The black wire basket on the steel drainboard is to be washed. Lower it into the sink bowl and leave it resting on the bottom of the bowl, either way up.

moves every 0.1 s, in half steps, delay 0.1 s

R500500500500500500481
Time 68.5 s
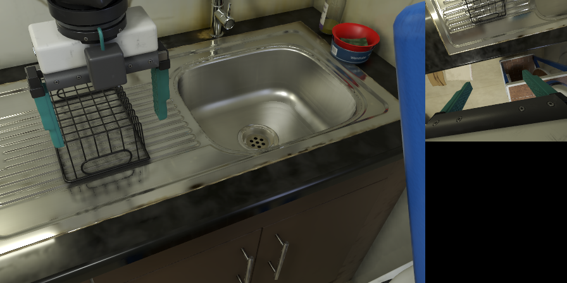C544 R474582338500600500590500543110

R498502507500496500500
R496506520500490500500
R493512536500480500500
R490516555500470500500
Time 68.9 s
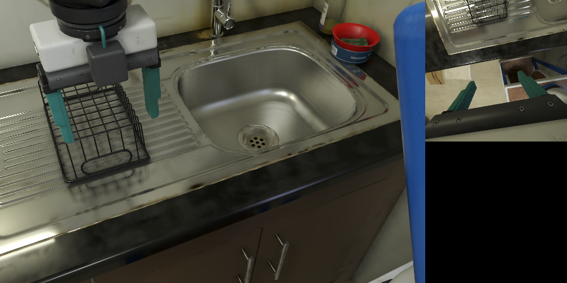C544 R474584342500600500586500550091

R488520565500464500500
R488522567500462500500
R487522566500462500500
R487522566501464501500
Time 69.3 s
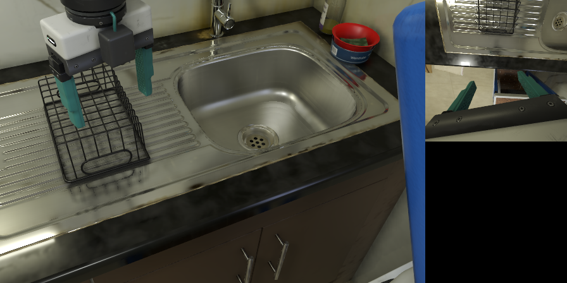C544 R471589357500600499569500573091

R488522567501464501500
R490524566501462499500
R487524566501462499500
R487524566501464501500
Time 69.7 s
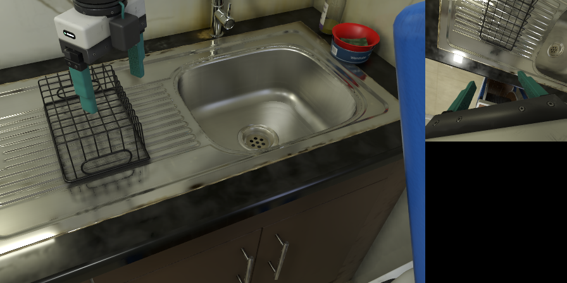C544 R468594371500600500545500589091

R488524567501464501500
R488524565500462500500
R488526565500462500500
R488528565500464500500
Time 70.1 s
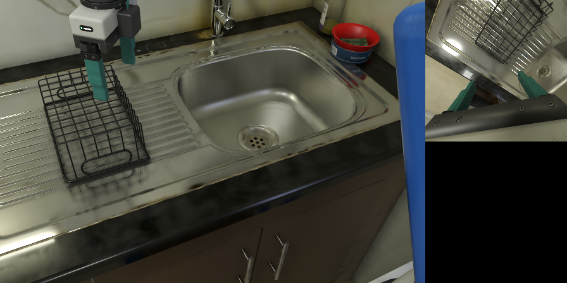C544 R465599386500600499518501598091

R488530565503464500500
R487530563503462500500
R488530562500462500500
R490536560500464500500
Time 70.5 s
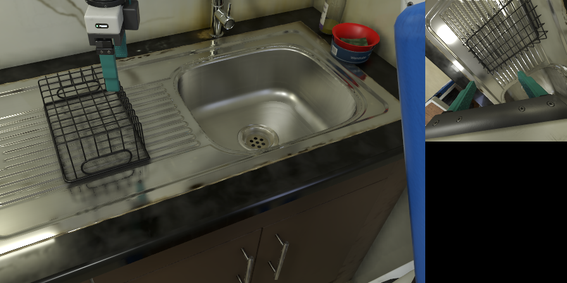C544 R463606400500600500490500599091

R490540558501464501500
R489544553501464501500
R492546545500468500500
R494546532500474500500
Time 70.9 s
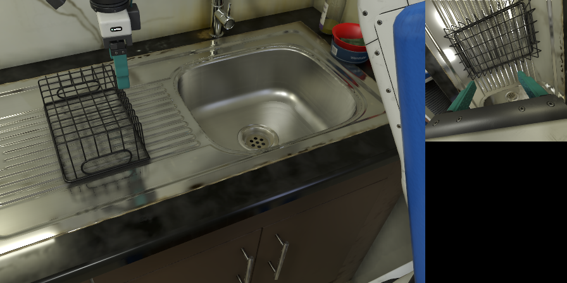C544 R461616412500600499464501593091

R496540520501482501500
R500530508
R501518501
R500508500
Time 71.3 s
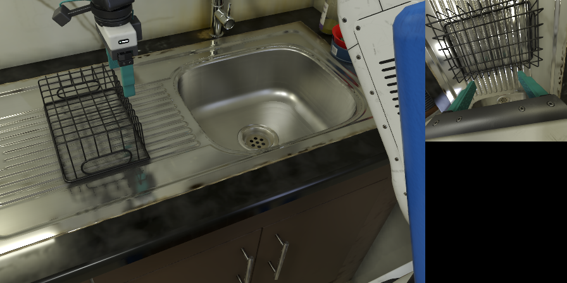C544 R460622415499600500456500590091

hold
hold
hold
R500508500
R501516501
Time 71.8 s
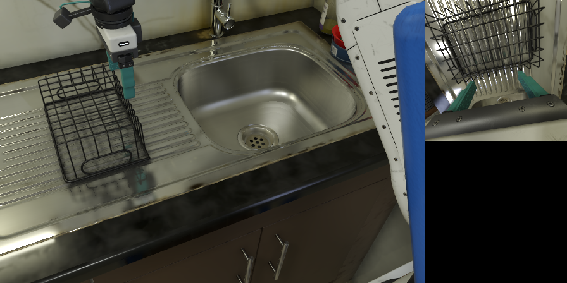C544 R460623415499600500457500590091

R500522503
R500524500
R500526500
R500524500500502500495
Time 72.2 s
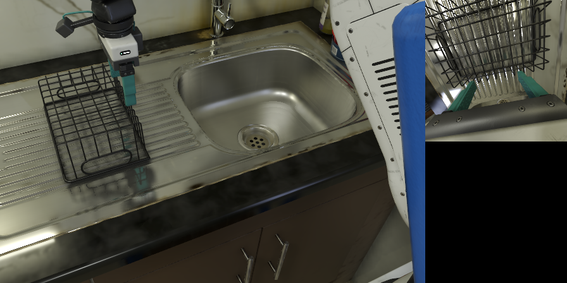C544 R460629415500600500457500590091

R500522500
R500518500
R500516500
R500516500
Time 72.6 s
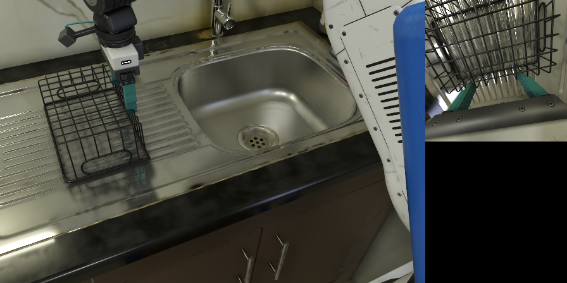C544 R460633415500600500457500590087

R500516500
R500518500
R501524499
R501528499
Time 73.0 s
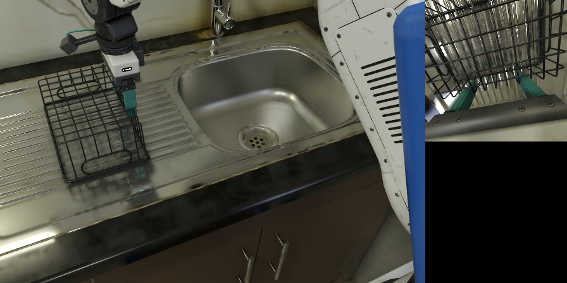C544 R460637415500600500457500590086

R500528500
R500524500
R500514500
hold
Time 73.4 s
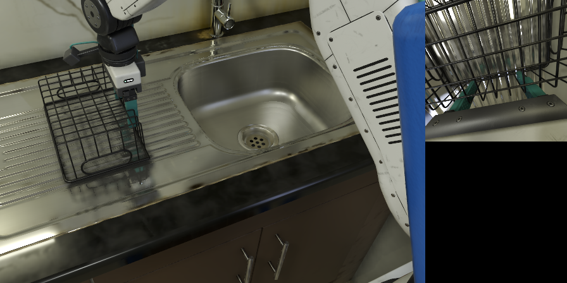C544 R460642415500600500457500590086

hold
R500500500500500500460
R500500500500500500460
R500500500500500500460
R500498500500500500460
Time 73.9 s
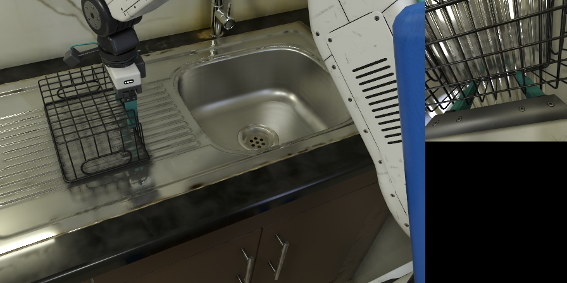C544 R460643415500600500457500590084

R500498500500500500490
R500498500500500500490
R500492500500500500490
R500482500
R499468499
R500456500
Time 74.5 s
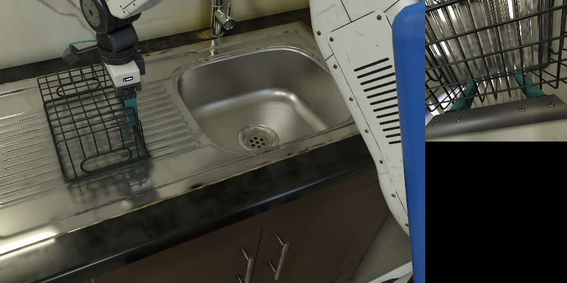C544 R460639415500600500457500590084

R500450500
R500454500
R500468500
R500486500
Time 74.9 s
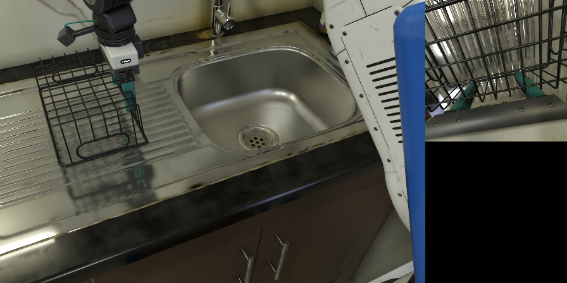C544 R460631415500600500457500590084

hold
hold
R514498501499506501500
R534498504499514501500
R556496508500522503500
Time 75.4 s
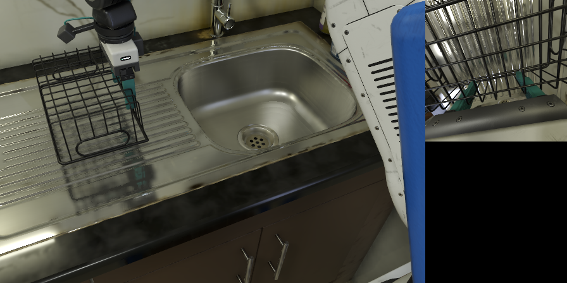C544 R462630415500600500459500591084

R572498511499530501500
R580498511499534501500
R579498510500534500500
R579496510500534500500
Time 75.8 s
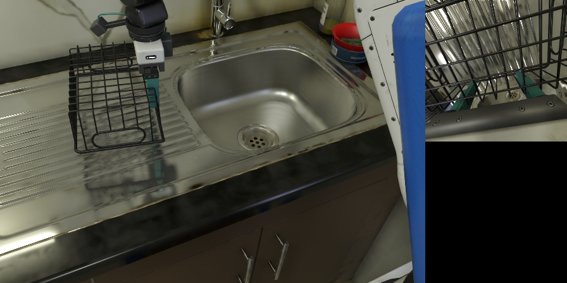C544 R478630417500600500483500599084

R577498511500536500500
R576498509500536500500
R573498509499534501500
R572498511499534501500
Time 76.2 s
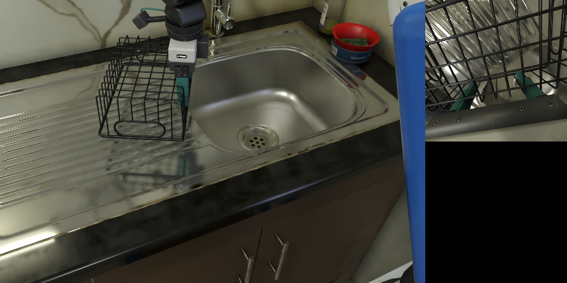C544 R493630419500600500507500600084

R569498510500534500500
R569498510501534501500
R567498512501536501500
R566496513500536500500
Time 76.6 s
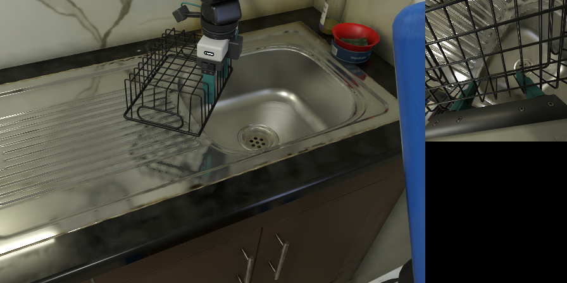C544 R509630422500600500533500594084

R563498513500534500500
R562498514500534500500
R562498514500534500500
R564498517501534501500
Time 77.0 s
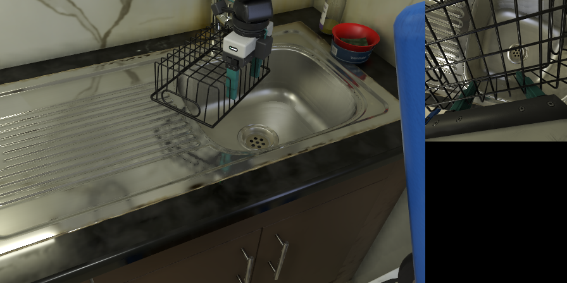C544 R523630425500600499558500581084

R566500519501534501500
R560510519500534500500
R553522517500534500500
R540534515503534500500
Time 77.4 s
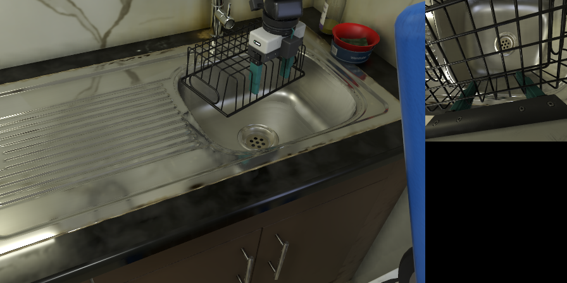C544 R537631428500600499578501563084

R529548511503532500500
R521572508500520500500
R517590506
R508598503501502501500
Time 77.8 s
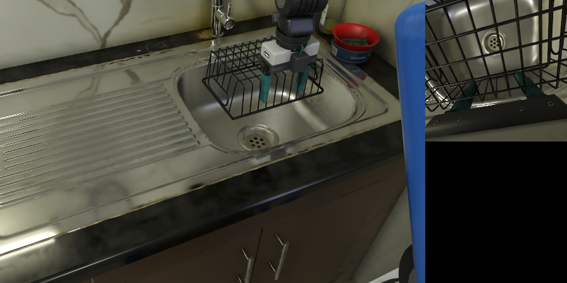C544 R545645431500600499590501543084

R503598500
R500596500
R500592500
R500576500
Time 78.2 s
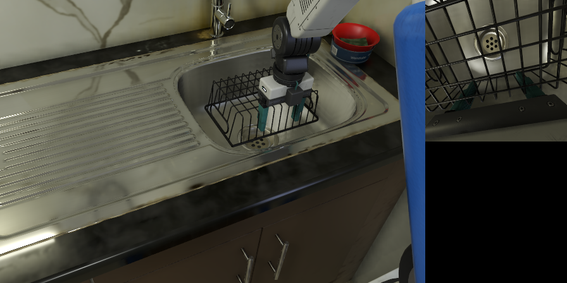C544 R546665431500600499590501543084

R500560500
R499538501
R500522500
R500508500
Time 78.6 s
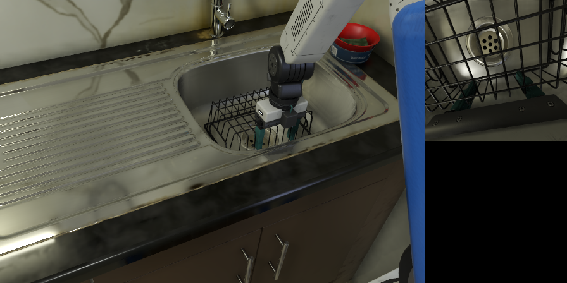C544 R546680432500600499590501543084

R500500500503500500500
hold
R500498500
hold
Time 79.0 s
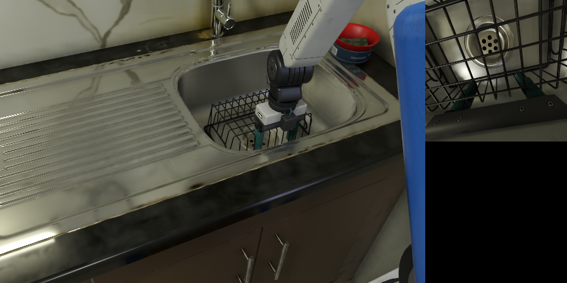C544 R546681431500600500590500543084

R500502500
R500506500
R500510500
R500510500
R500510500
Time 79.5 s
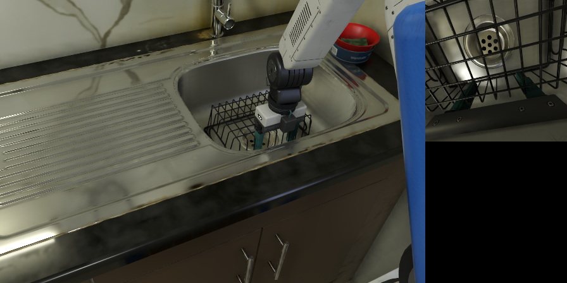C544 R546682431500600500590500543084

R500508500
R500498500
hold
hold
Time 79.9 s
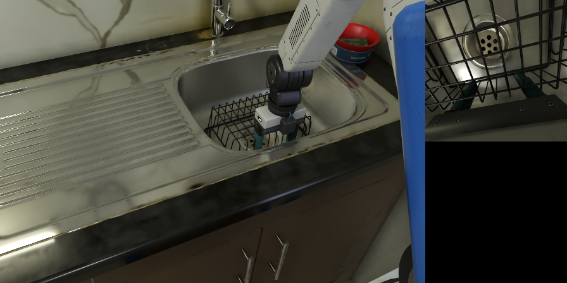C544 R546683431500600500590500543084

hold
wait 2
R500500500500500500510
R500500500500500500503
R500498500
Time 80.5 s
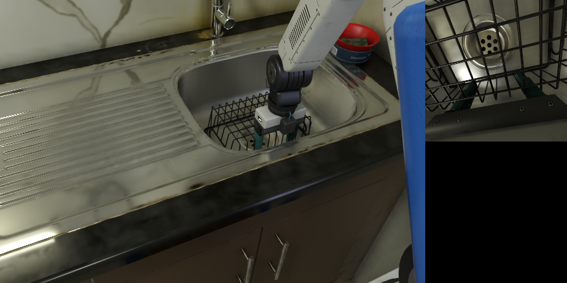C544 R546683432500600500590500543084

R500490500
R500480500
R500464500
R500448500
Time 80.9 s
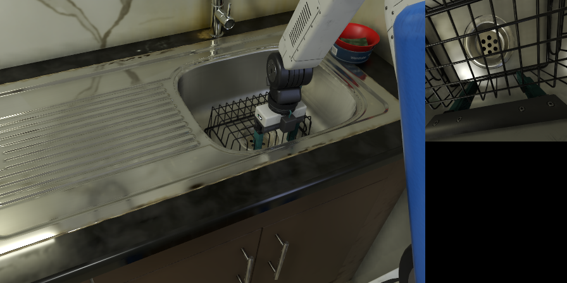C544 R546680432500600500590500543087

R500424500
R500408500500500500523
R499398499
R499394499
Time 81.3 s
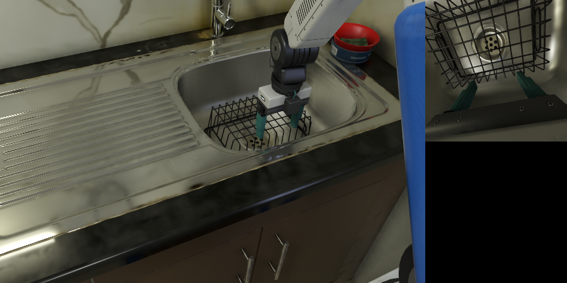C544 R546663432500600500590500543087

R500398500
R500408500
R500430500
R500454500
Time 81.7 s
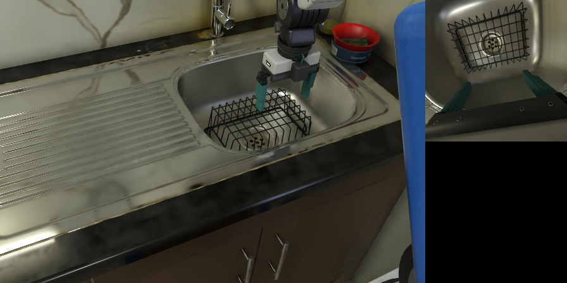C544 R546641431500600500590500543110

R501476501
hold
R500500500
hold
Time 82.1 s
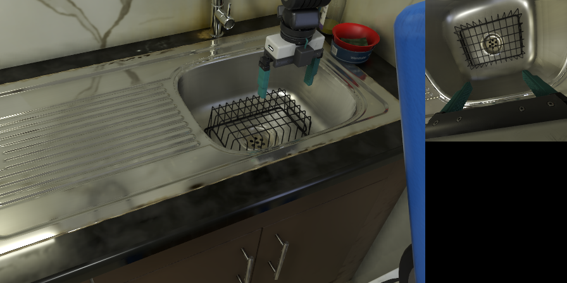C544 R546637432500600500590500543110

hold
hold
hold
hold
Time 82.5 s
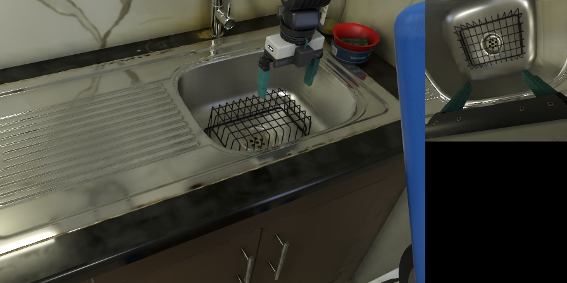C544 R546637432500600500590500543110

hold
hold
hold
hold
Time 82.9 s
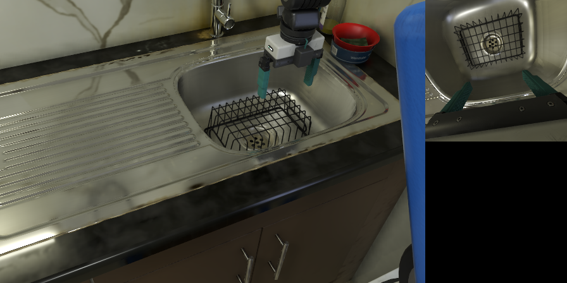C544 R546637432500600500590500543110

done
